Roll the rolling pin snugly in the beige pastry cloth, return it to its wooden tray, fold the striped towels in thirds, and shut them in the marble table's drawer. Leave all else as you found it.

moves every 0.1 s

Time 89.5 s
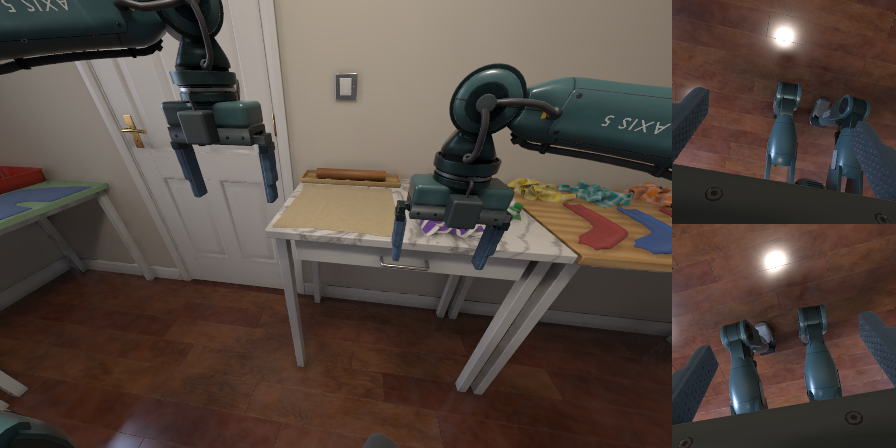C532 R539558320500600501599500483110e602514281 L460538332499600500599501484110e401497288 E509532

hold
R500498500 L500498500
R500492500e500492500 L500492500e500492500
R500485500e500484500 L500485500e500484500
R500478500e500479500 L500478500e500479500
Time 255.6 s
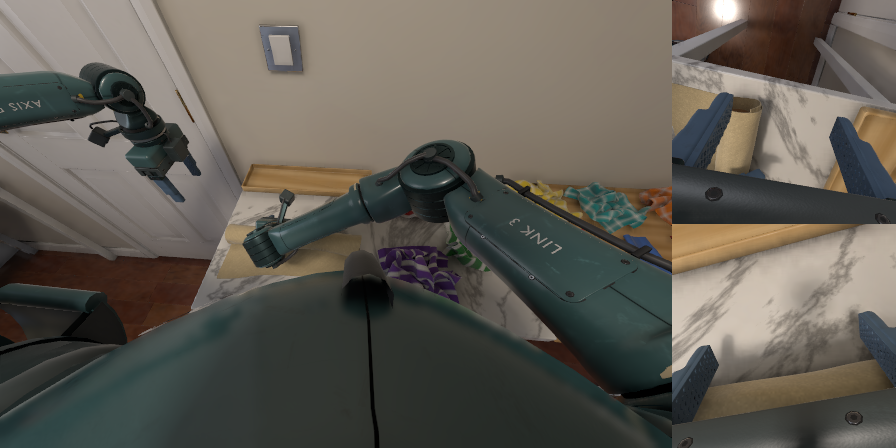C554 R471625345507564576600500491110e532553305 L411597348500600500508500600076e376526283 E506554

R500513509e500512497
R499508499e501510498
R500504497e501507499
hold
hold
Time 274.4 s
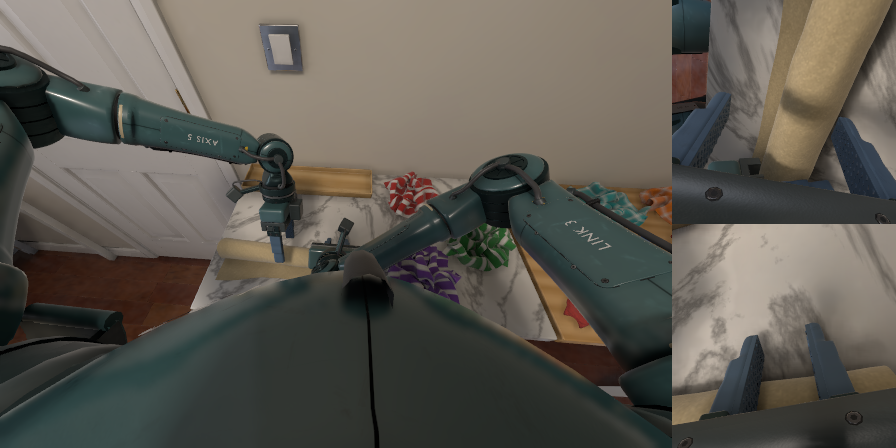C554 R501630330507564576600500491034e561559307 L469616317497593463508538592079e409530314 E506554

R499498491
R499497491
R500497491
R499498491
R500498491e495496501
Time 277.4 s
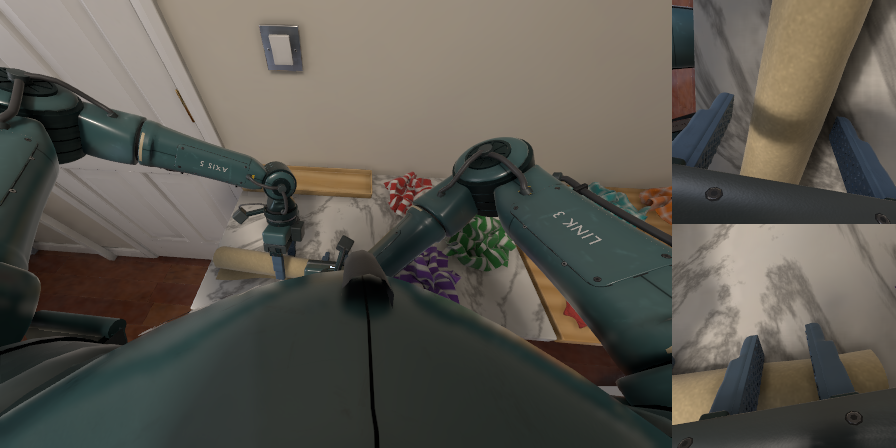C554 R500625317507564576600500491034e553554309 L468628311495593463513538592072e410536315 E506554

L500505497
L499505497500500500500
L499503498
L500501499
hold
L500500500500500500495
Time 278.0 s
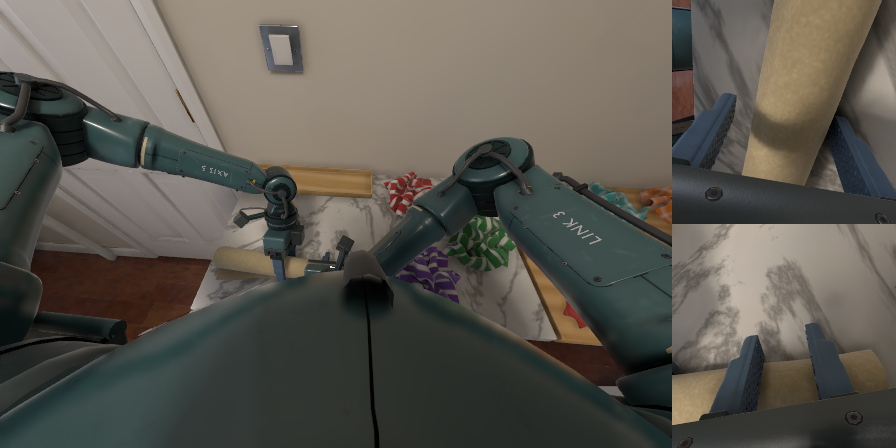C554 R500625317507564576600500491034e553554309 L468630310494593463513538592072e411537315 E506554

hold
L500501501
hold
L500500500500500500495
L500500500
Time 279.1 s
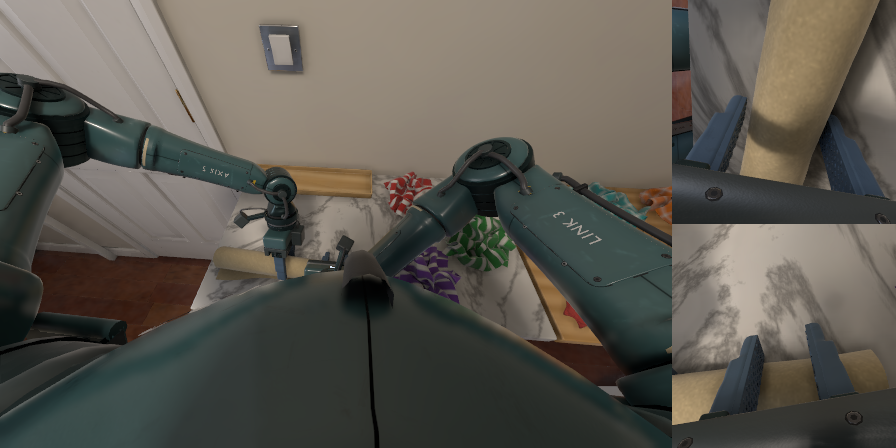C554 R500625317507564576600500491034e553554309 L468631311494593463513538592057e411538315 E506554

L500500500500500500492
hold
L500500500500500500492
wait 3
L500500500500500500492
hold
R500499501
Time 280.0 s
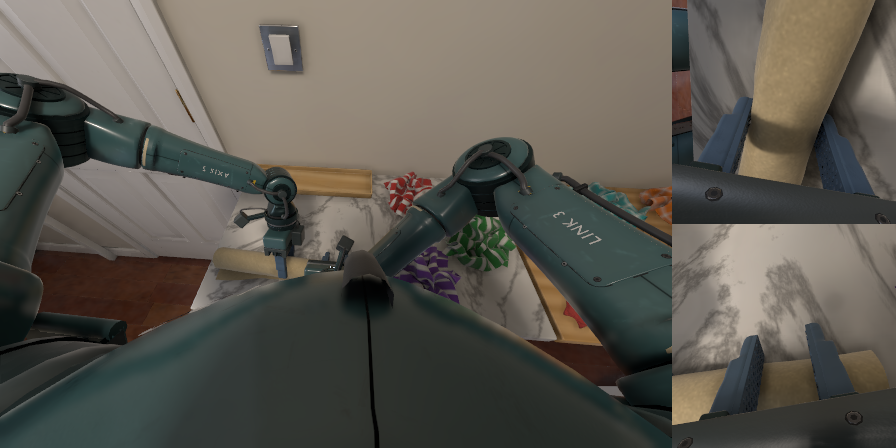C554 R500625317507564576600500491034e553554309 L468631311495593463514538592047e411538315 E506554

R500497503
R500495505
R500493506
R503491504
R509486501
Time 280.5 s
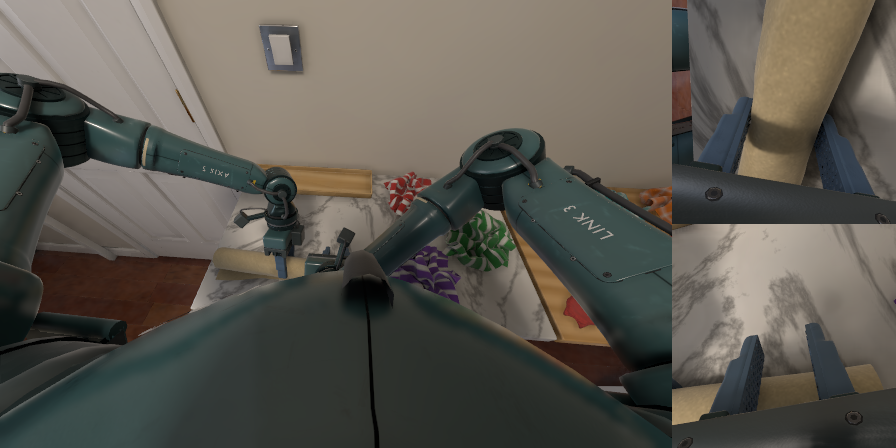C554 R501621319507564576600500491034e555551309 L468631311495593463514538592047e411538315 E506554

R514482498
R515481497
R516481496
R516480496e511477502
R517482497498500500505e511471501 Le499500500
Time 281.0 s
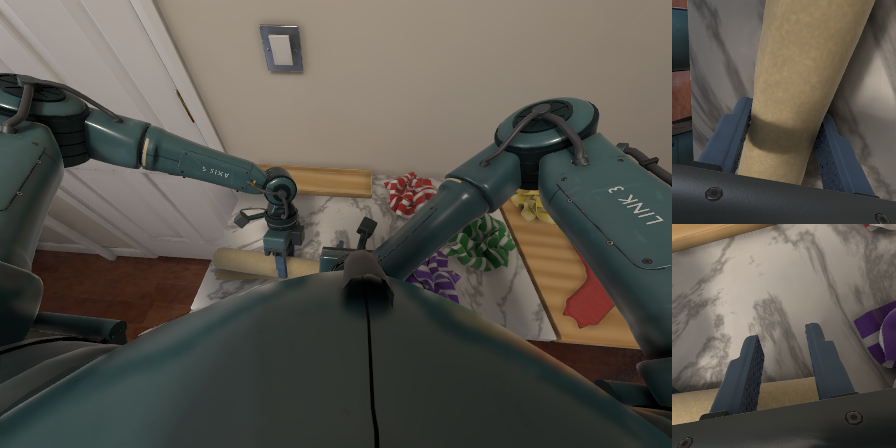C554 R509611318506564576600500492034e562542310 L468631311495593463514538592047e411538315 E506554

R520485498492500500500
R524487499487501500506
R525487499485501501500
R524488498485501501504
R523487498485501502500
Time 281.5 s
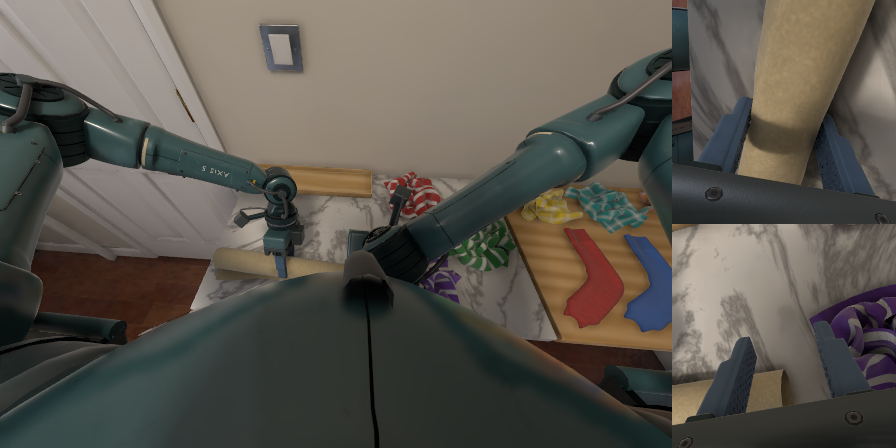C554 R521604317506581559600500491046e580529307 L468630311495593463514538592047e411538315 E506554

R523487498485501502504
R524487498486501501500
R523487498486500501500
R523486498485500501500
R523486498485500501500
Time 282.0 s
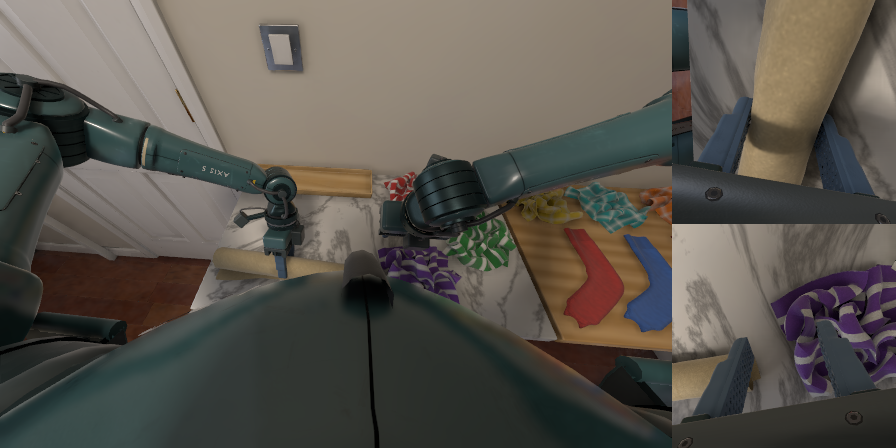C554 R534597316504594535599499490050e601520295 L468630311495593463514538592047e411538315 E506554

R523486497485500502500
R523487497485500502500
R523486497485500501500e519494480
R522486497485500501500e516494482
R522486497486500501500
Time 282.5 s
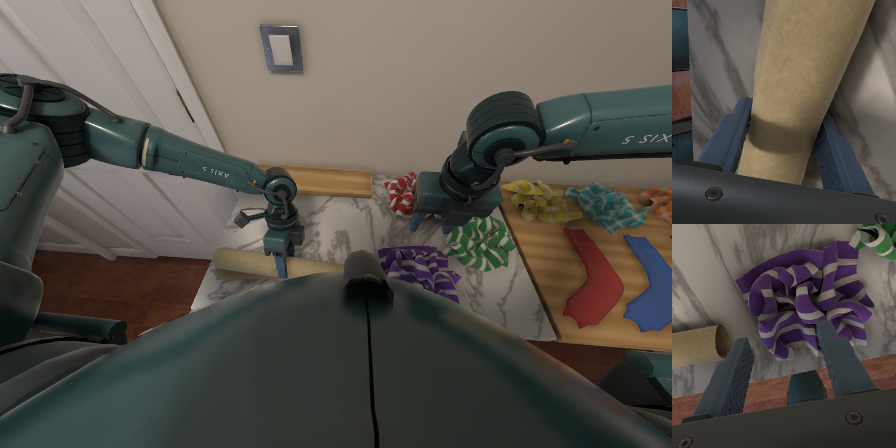C554 R545590314501599511600500490050e613517283 L468631311495593463514538592047e411538315 E506554

R520488498488500501500
R511493499493500500500
hold
hold
hold
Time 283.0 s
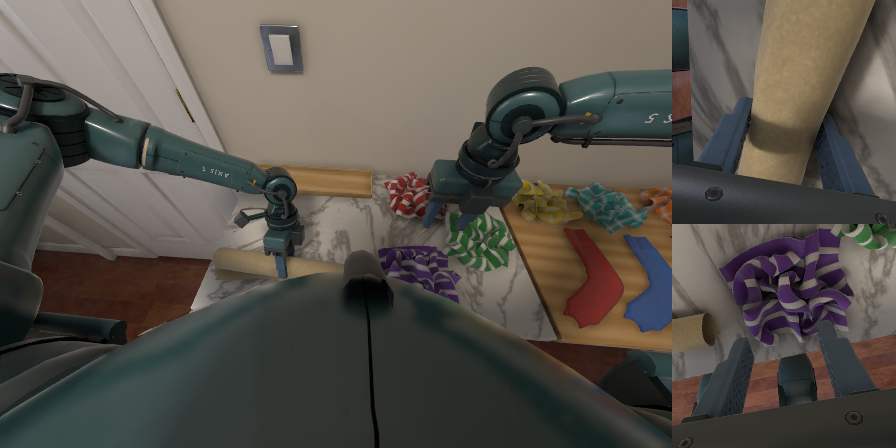C554 R550587314500600500600500490050e616517280 L468631311495593463514538592047e411538315 E506554

L501497503501500500500
L501494505503499500500
L501492507503499499500
L501491507503500499500
L501490509503500500500
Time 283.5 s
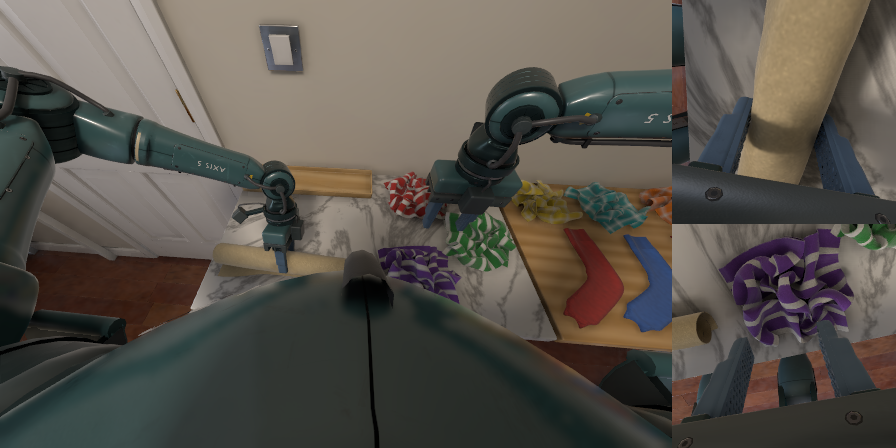C554 R550587314500600500600500490050e616517280 L468628313496594467513533593047e410536315 E506554

L501491511504500500500
L502492515506499499500
L502494519508499499500
L503494523509499499500
L503494525509499499500
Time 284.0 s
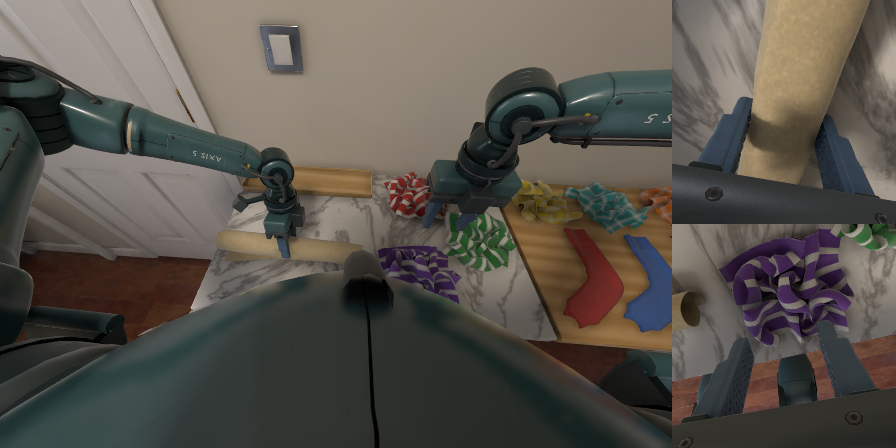C554 R550587314500600500600500490050e615517280 L469624323497598479512521597047e409533314 E506554

L503494525510499499500
L503495525510499499500e504491501
L503495525510499499500
L503494526509499499500
L503494525509498499500
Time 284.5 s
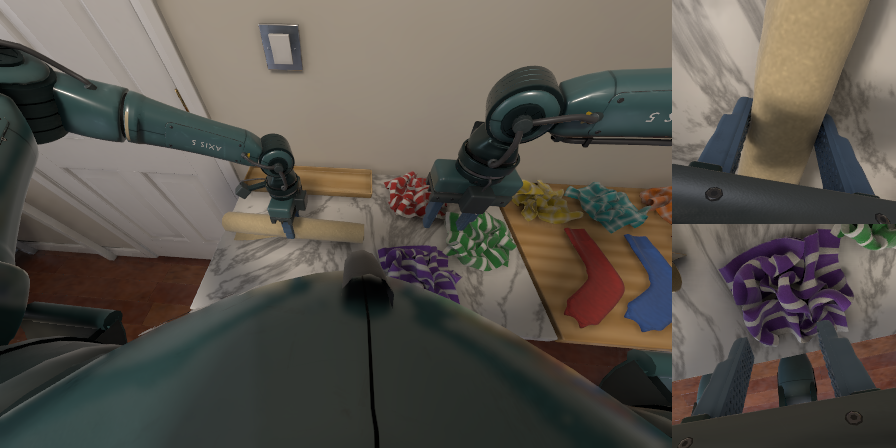C554 R550587314500600500600500490050e615517280 L471622337499600496510504599047e411529315 E506554

L503495526510498499500
L503496526509499499500
L503497527508500499500
L503498527507500499500
L503498527507499500500
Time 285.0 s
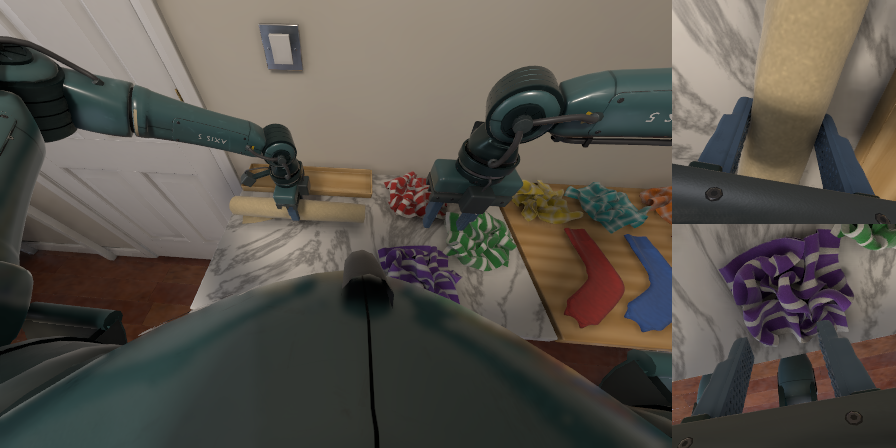C554 R550587314500600500600500490050e615517280 L472621351501599511509489599047e413529316 E506554

L503498527507499500500
L503498527508499499500
L503498527508500499500
L502498527507500500500e510500504
L503498528507499500500e511499504
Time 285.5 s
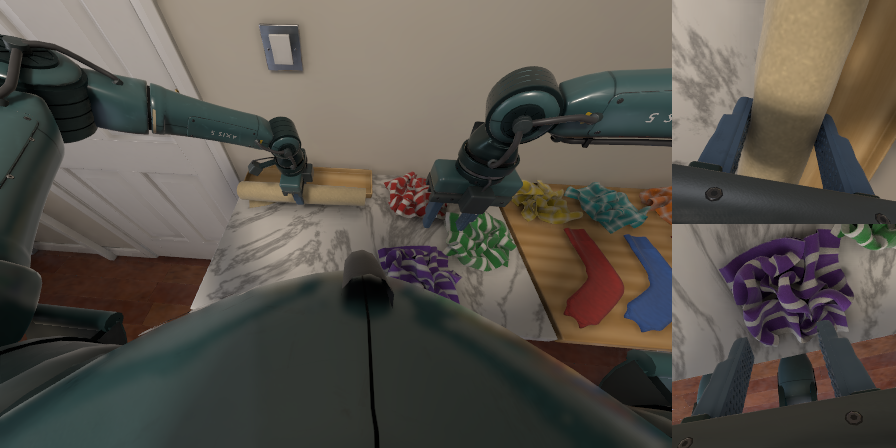C554 R550587314500600500600500490050e616517280 L474620365501597524508476597047e417530317 E506554

L503498526507499499500
L502498516
L500498506502500500500
L500498500
hold
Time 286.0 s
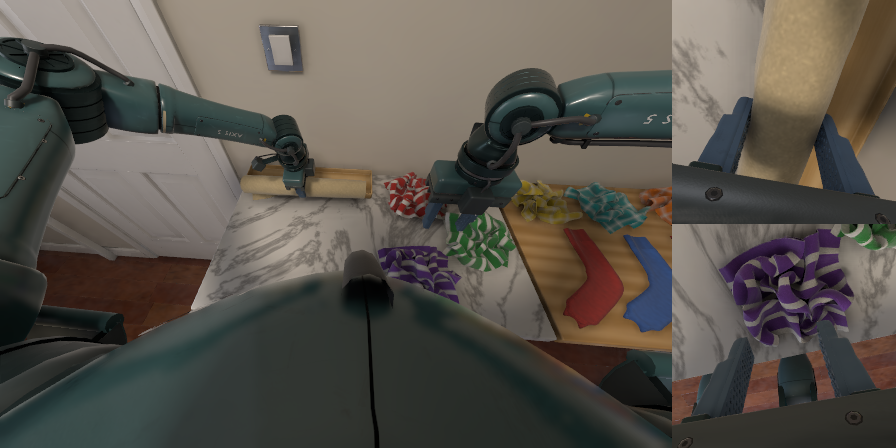C554 R550587314500600500600500490050e615517280 L474620371502596529507471595047e419531318 E506554

hold
hold
L501500506
L501501513
L502502516
L502502516
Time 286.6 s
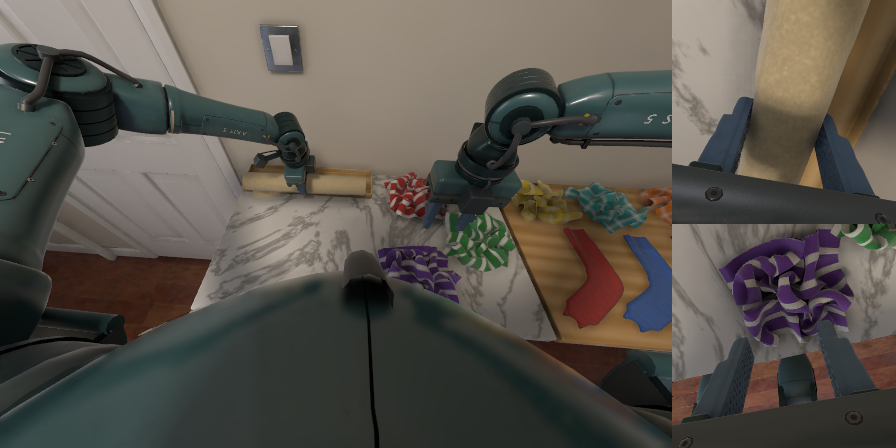C554 R550587314500600500600500490050e615517280 L475621375502596529507471595047e421533319 E506554

L502501516
L501501516
L502502516
L502502516
L501503513
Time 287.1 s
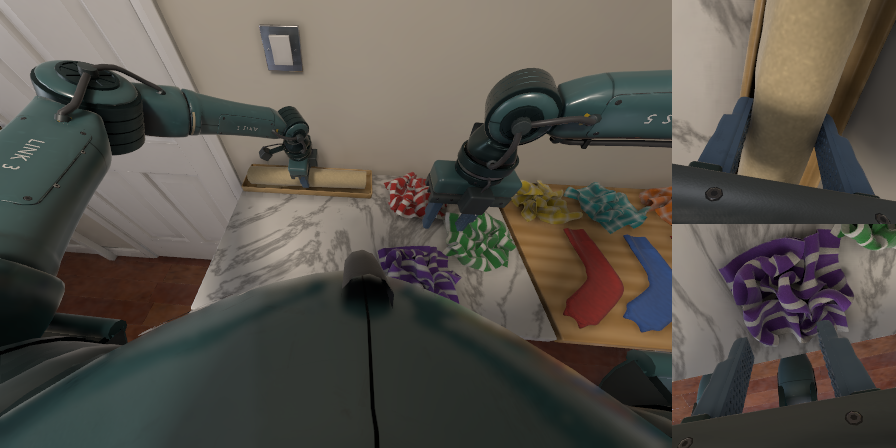C554 R550587314500600500600500490050e615517280 L476623384502596529507471596047e427537320 E506554

L501504511
L501505509
L501505509
L501504510
L501505509
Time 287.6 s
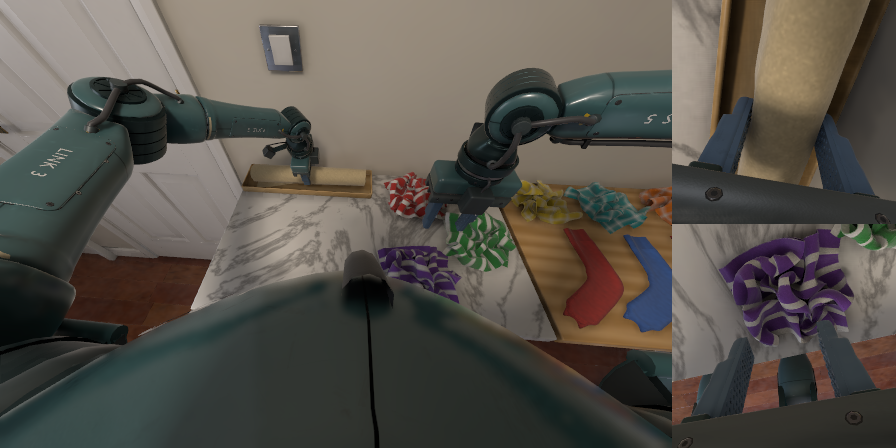C554 R550587314500600500600500490050e615517280 L476626389502596529507471595047e431542321 E506554

L501504508
L500502507
L501502506
L501502505
L501502505
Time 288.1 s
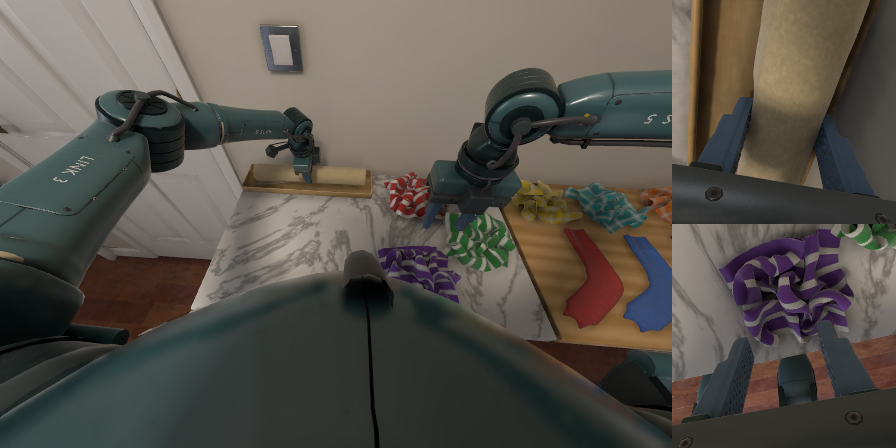C554 R550587314500600500600500490050e615517280 L477628393502596529507471595047e435545321 E506554

L500502506
L500501506
L500500505
L501501505
L501501505
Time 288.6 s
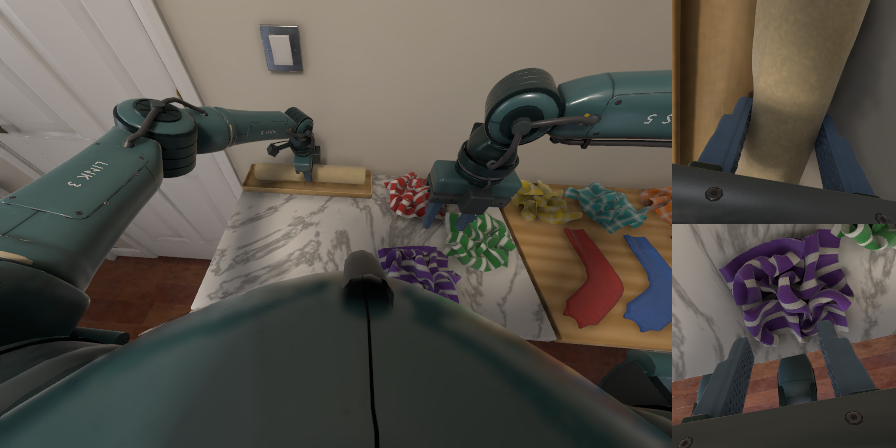C554 R550587314500600500600500490050e615517280 L477629396502596529507471595047e439548321 E506554

hold
hold
hold
L500501500
L500502501
hold
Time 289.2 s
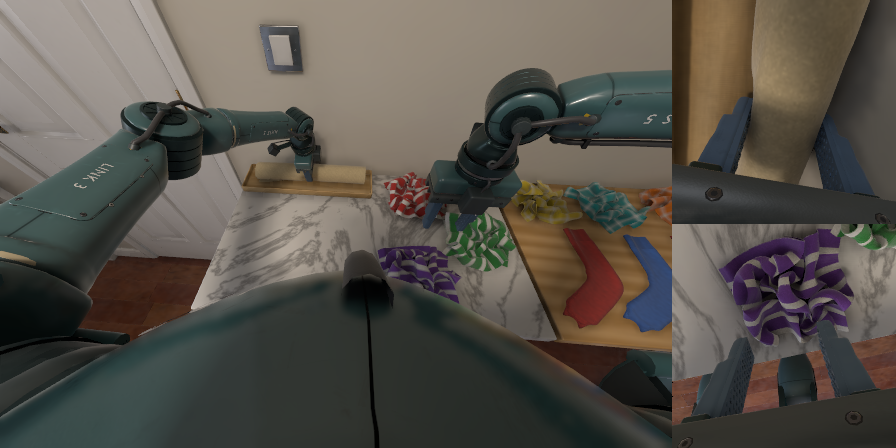C554 R550587314500600500600500490050e615517280 L477629397502596529507471595047e440548321 E506554

L500502500
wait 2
L500501500
L500499500500500500508
hold
L500501500500500500510
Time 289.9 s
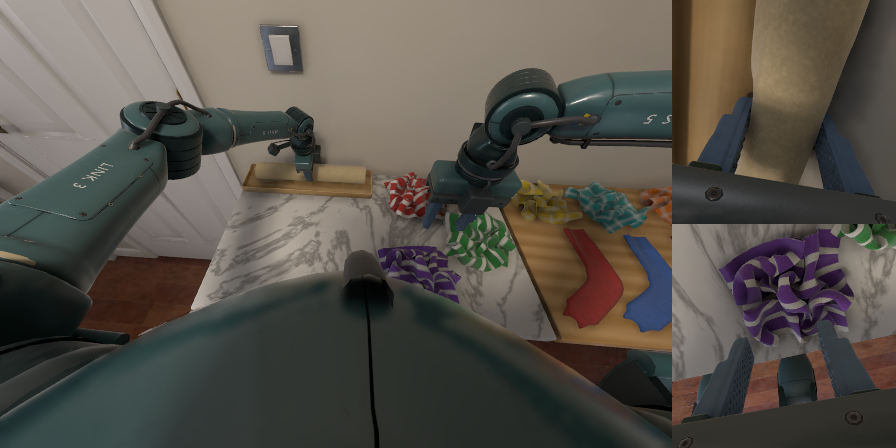C554 R550587314500600500600500490050e615517280 L477629397502596529507471595048e440548321 E506554

L500501500500500500504
L500500499
L500499499
L499500498500500500510
L500500498
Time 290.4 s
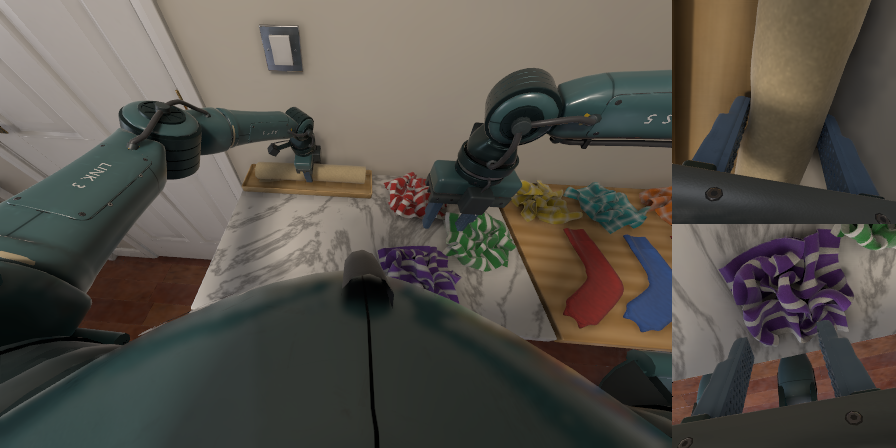C554 R550587314500600500600500490050e615517280 L477629396502596529507471595052e439548321 E506554

L500500498500500500514
L500500498
L499499497
L500495496
L500490496
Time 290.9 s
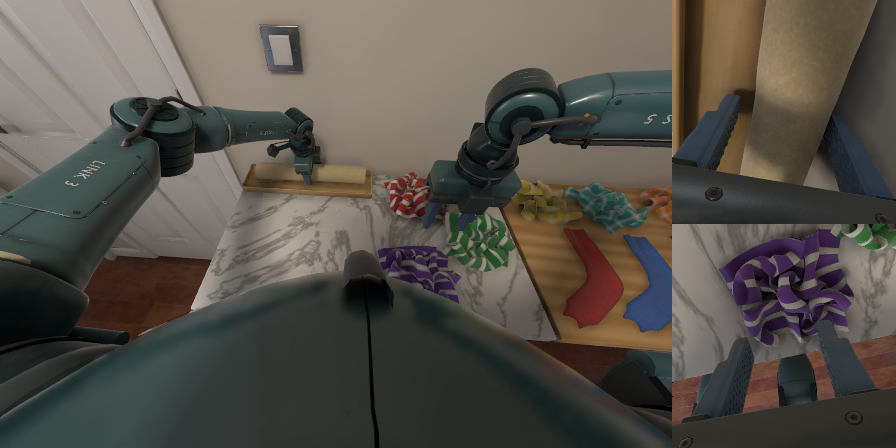C554 R550587314500600500600500490050e615517280 L477628395502596529507471595066e437546321 E506554

L500488496
L499488496500500500503
L500488496
L500487497
L500488496
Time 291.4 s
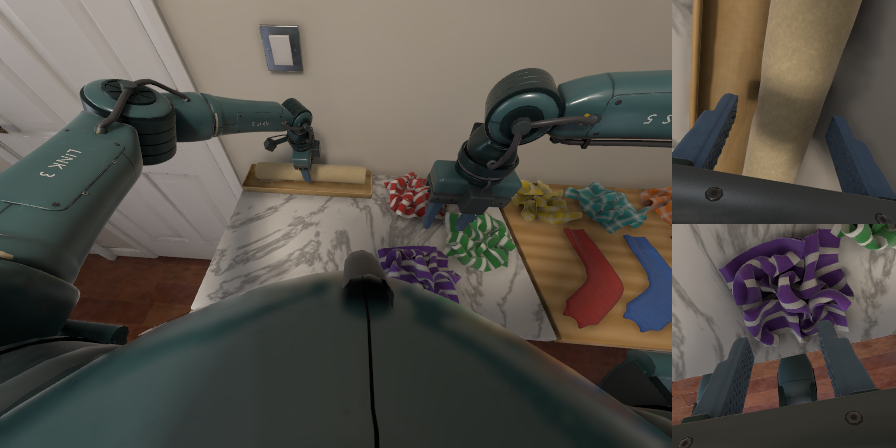C554 R550587314500600500600500490050e615517280 L477622393502596529507471595069e433541321 E506554

L499487494500501500500
L496484487499505501500
L493480480499510503500
L492478476499513504500
L492477476499513504500e478477493
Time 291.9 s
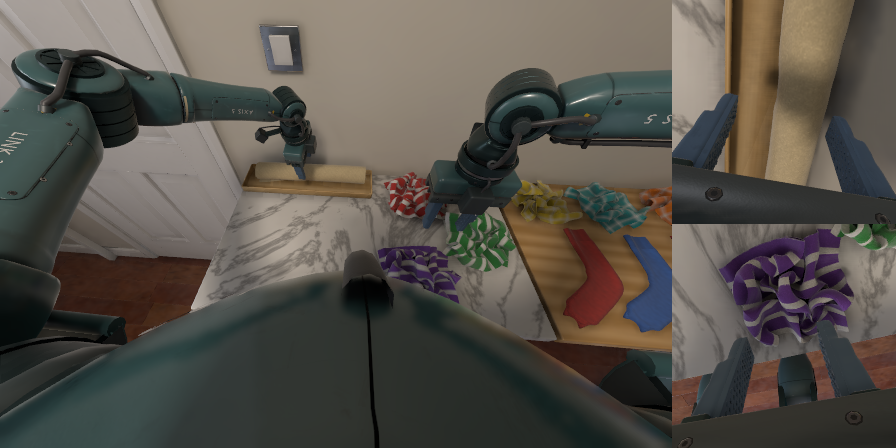C554 R550587314500600500600500490050e615517280 L474613385502596528519472594069e424533320 E506554

L492477476498512503500e478477491
L492479477498512503500
L494487485
L498496494499503501500
hold
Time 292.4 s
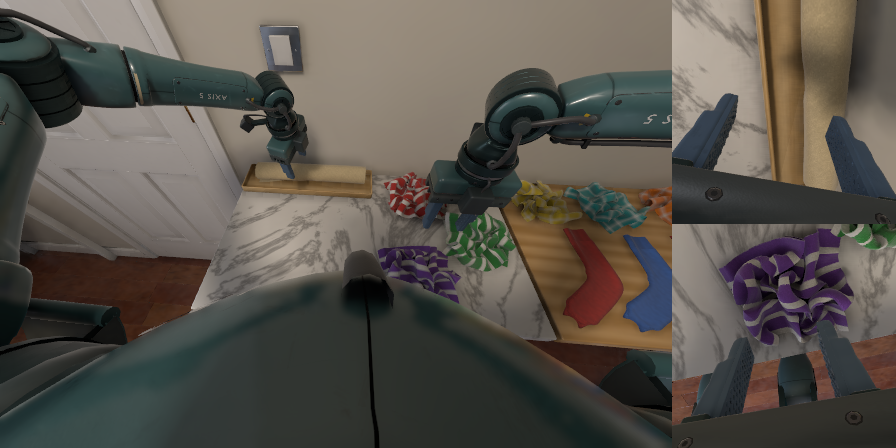C554 R550587314500600500600500490050e616517280 L471604376503597526535475590069e416525317 E506554

hold
R508500500 L507500492499506501497
R515500500500500500497 L515500484497512502494
R519500500 L519500479497515503500
R518500500 L519501479497516504497
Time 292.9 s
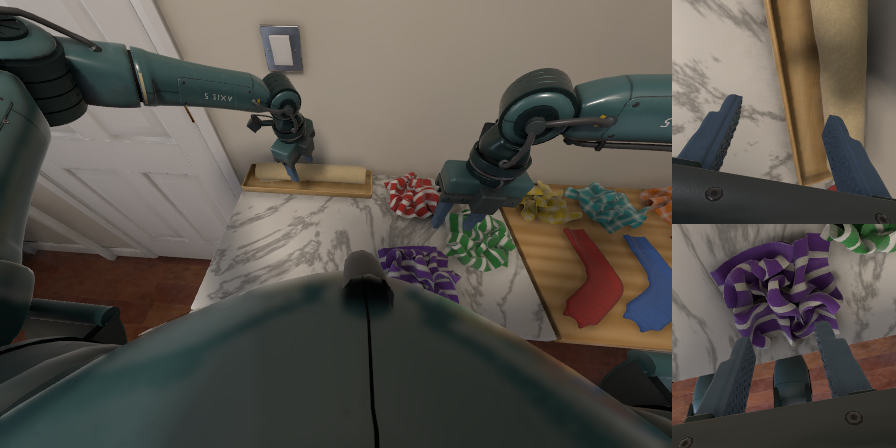C554 R555587314500600500599500490047e619518277 L476604371503597522548479585063e418525317 E506554

R517500500500500500500 L517501479497516503500
R517500500 L517500480496516503496
R518500500 L518500479496515503500
R518500501 L518501479496515503497
R518500501 L518501479496515503500
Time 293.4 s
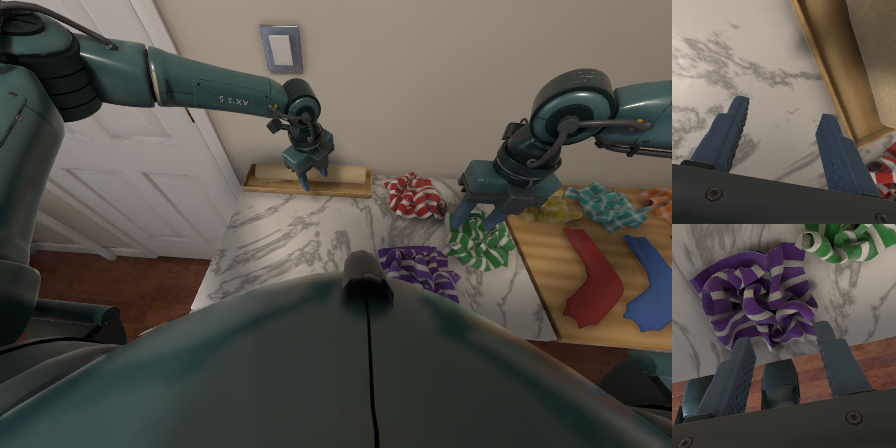C554 R564587314500600500599500490047e624521269 L485605361503599516570487571053e422524318 E506554

R518500501500500500497 L518501480497515503497
R517500501 L519501480497516503500
R516501501 L520502480497516503497
R514501501 L523504480497516502500e520501504
R512502501e504500491 L526507480497516501497e522502504
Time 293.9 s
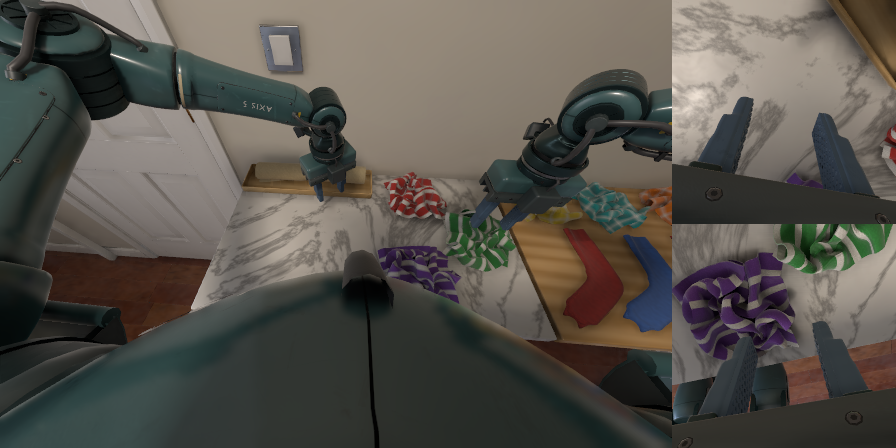C554 R573588314500600500599500490044e628523263 L496606349501600509589495546047e430524320 E506554

R511502501 L529508480498516501500
R510502502 L531509481498516501497
R510502502500500500497 L531509481498516501500
R509503501 L531510481498517501500
R509503501 L531509481498517501500
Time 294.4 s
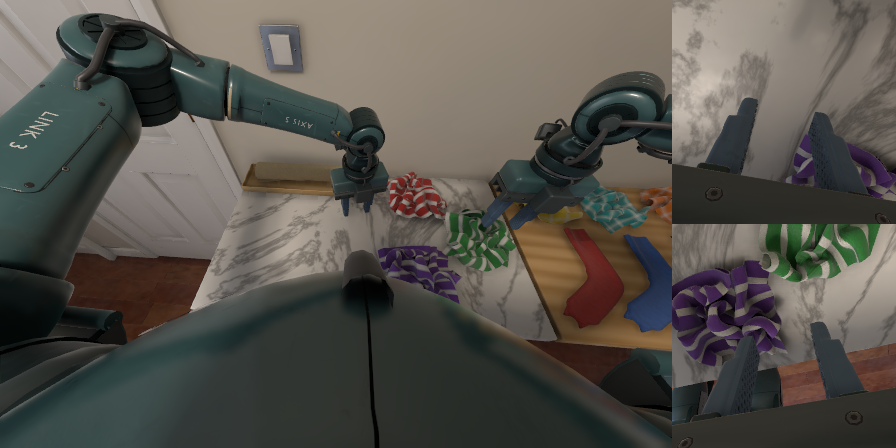C554 R579589315500600500599500490041e629524260 L512610339501600504599499517041e444528322 E506554

R509502501 L531509480498516500495
R510502502 L531509480497516500500
R509502502 L529509482498515500500
R506502501 L518506489499510500500
L507502496
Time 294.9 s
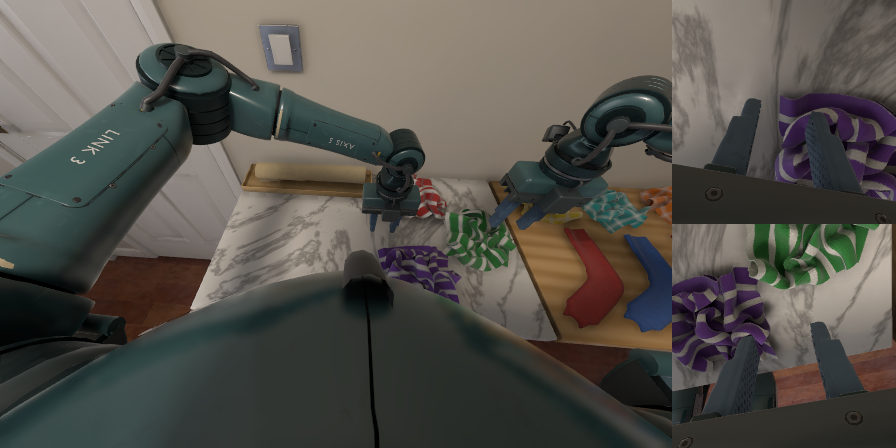C554 R583590315500600500599500490041e630525257 L527615330500600500600500491036e457533321 E506554

hold
hold
L501508497500495501496
L502515493500490501492
L503519491499488500500
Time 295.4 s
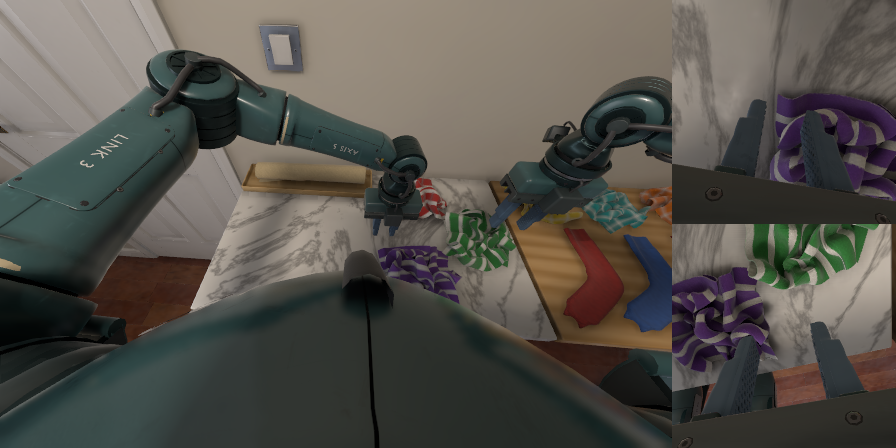C554 R583590315500600500599500490041e630525257 L528618328499600500600501497028e459535321 E506554

L504519491499488500497
L504519491500488500500
L503518492500489500500
L502517495500493500500
L500517499
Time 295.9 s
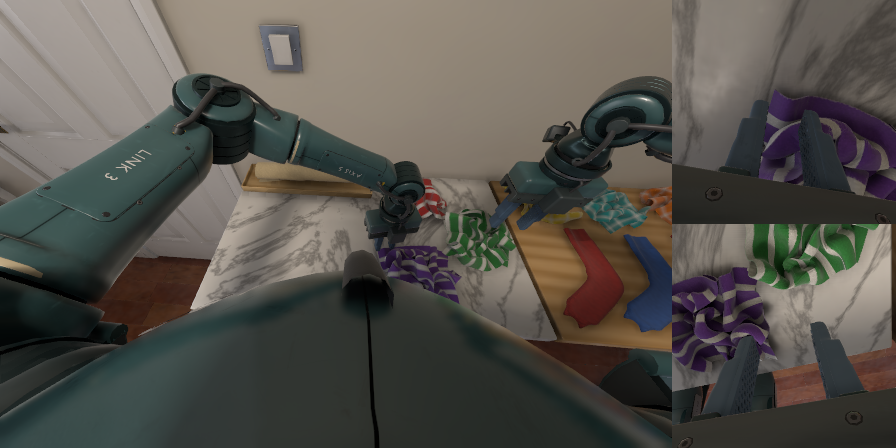C554 R583590315500600500599500490041e630525257 L529628324500600500599501516025e462540320 E506554

L500516500
L500515500
L500511500
L500507500
L500505500
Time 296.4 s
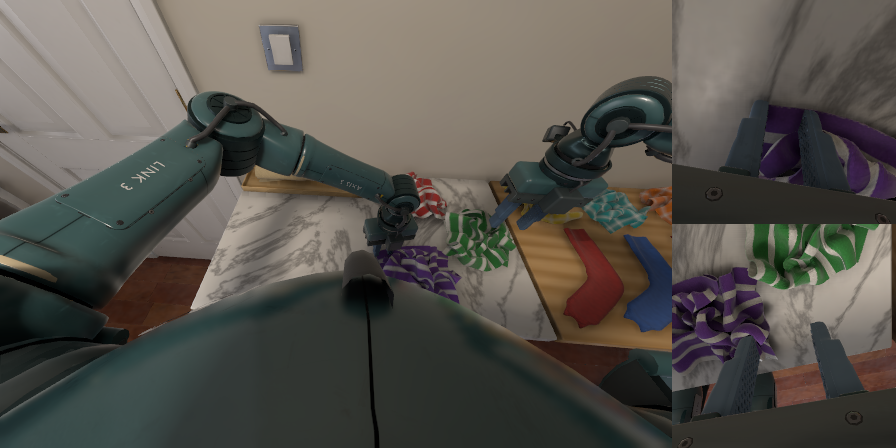C554 R583590315500600500599500490041e630525257 L529634324499600500599501516025e463545319 E506554

L500505500
hold
hold
hold
L500504500500500500496
hold
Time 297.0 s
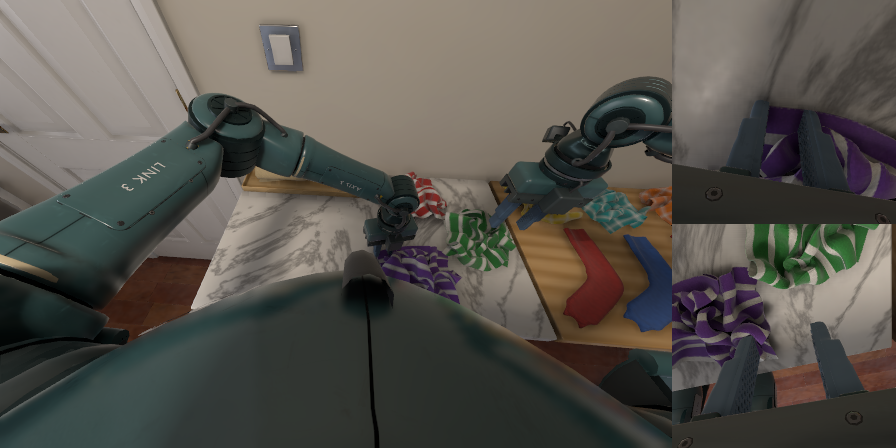C554 R583590315500600500599500490041e630525257 L530635325501600500599499516022e463545319 E506554

hold
hold
L498503499500500501497
L498503499500500501496
hold
hold
